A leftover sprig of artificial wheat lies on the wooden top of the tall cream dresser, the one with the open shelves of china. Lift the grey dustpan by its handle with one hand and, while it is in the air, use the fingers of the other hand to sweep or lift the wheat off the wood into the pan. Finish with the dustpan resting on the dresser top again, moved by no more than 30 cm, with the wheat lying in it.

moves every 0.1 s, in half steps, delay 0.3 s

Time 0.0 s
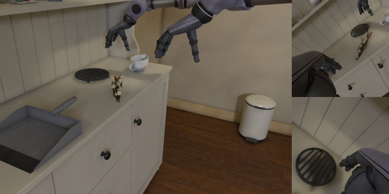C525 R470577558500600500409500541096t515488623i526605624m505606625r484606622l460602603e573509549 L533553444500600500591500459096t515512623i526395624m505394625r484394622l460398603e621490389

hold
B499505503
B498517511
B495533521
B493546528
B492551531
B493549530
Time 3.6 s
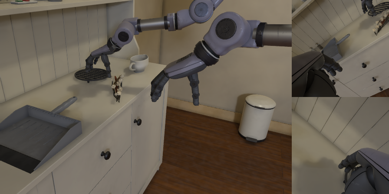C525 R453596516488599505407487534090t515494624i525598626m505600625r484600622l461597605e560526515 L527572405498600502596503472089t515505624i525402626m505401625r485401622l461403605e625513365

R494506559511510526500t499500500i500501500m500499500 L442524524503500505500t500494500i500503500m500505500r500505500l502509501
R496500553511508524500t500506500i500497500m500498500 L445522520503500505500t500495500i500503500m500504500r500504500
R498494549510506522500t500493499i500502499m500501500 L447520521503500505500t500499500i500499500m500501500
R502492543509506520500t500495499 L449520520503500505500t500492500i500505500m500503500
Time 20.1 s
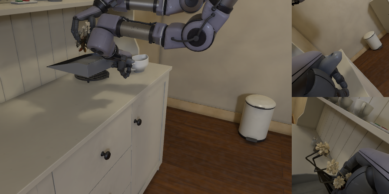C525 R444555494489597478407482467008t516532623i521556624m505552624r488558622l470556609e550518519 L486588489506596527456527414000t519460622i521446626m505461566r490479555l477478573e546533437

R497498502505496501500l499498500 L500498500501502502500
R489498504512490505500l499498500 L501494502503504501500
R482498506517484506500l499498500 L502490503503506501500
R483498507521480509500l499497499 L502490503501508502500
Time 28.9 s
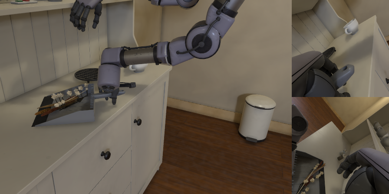C525 R450542496477597507455496411060t515510624i524584625m505584625r486585621l464584609e546513519 L474612480497596529519529406008t518468624i522438625m505452602r489460605l470442606e547536428

L498494501t500503501i500499500m500499499r500500497l501503498
L500490500t500503500i500498500m500499499r500499499l500500499
L500476500i500498500m500498499l500498500
L500458500t499506500i501494500m500492505r499492506l498492502
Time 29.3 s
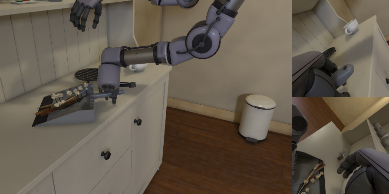C525 R450542496477597507455496411060t515510624i524584625m505584625r486585621l464584609e546513519 L474612480497596529519529406008t518468624i522438625m505452602r490460605l470443606e547536428

L500438500t498510501i501491500m500482517r498477513l497487503
L500422500t498512501i501489500m500474518r497466514l497488502
L500416500t498514500i501489500m500476512r497463509l498489501
L500420500t499511500i501491500m500481507l498489501
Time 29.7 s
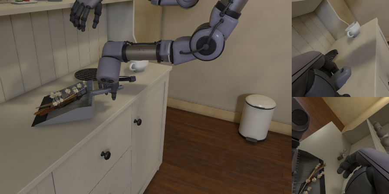C525 R450542496477597507455496411060t515510624i524584625m505584625r486585621l464584609e546513519 L474605480497596529519529406018t517473624i522433625m505446606r489454609l469437607e550537427

L501434502t500506500r499493501l498491500
L501450502t500501500r500503500
L500474500m500499500
Lm500501500r500502500l500499500
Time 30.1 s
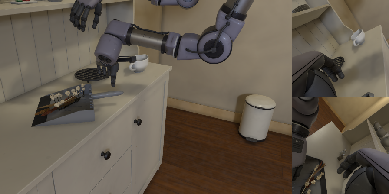C525 R450542495477597507455496411060t515510624i524584625m505584625r486585621l464584609e546513519 L474587480497596529519529406055t515488624i524420625m505416624r486414621l465421610e556539427

Lm500502500
Lm500503500
Lm500503500
hold
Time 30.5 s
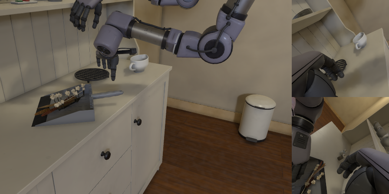C525 R450542496477597507455496411060t515510624i524584625m505584625r486585621l464584609e546513519 L474582480497596529519529406057t515488624i524418625m505415625r486418621l465418609e556539428

hold
hold
hold
hold
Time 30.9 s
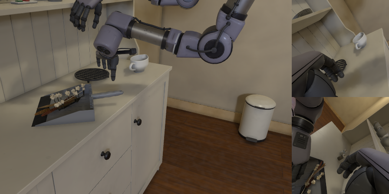C525 R450542496477597507455496411060t515510624i524584625m505584625r486585621l464584609e546513519 L474582480497596529519529406055t515488624i524418625m505418625r486418621l465418609e556539428

hold
